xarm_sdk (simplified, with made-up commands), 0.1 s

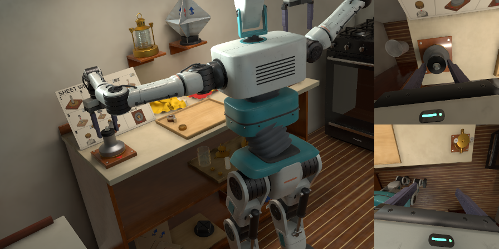R 311 -401 1217, 0 0 -100, 0 -100 0, 128. L 360 573 973, 0 -1 -100, 24 -97 1, 71. Base. Camera -1112 752 1648, 84 -31 -44, -40 -90 -13
right.set_servo_cartesian([311.0, -401.3, 1217.5, 180.0, -0.1, -0.1])
right.set_gripper_position(850)
left.set_servo_cartesian([360.3, 572.7, 973.2, 179.7, 0.0, 13.9])
left.set_gripper_position(470)
base.move(0.0, 0.0, 0.0)

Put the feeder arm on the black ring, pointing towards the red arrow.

right.set_servo_cartesian([310.8, -401.6, 1217.5, 180.0, -0.1, -0.1])
left.set_servo_cartesian([360.5, 572.2, 977.6, 179.6, -0.1, 13.8])
